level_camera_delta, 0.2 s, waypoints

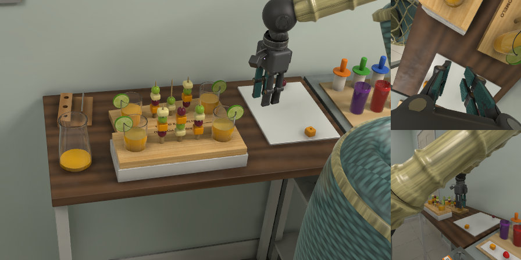R 248 837 1311, 0 100 0, -45 0 89, 32. Base. Camera 955, 4 59 80, 100 -7 0

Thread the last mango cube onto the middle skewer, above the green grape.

R591531485499502499500 B501500500
